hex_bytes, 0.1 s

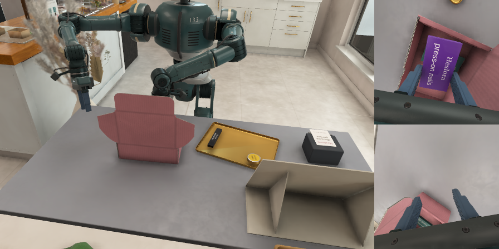R -383 537 899, 12 94 -31, -56 33 76, 60. L -83 601 877, 0 100 1, 5 1 -100, 54. Base. Camera 720, 2 56 83, 100 -3 0

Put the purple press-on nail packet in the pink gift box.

8008008008008008007526D57C480E7F57F388B86E800800800
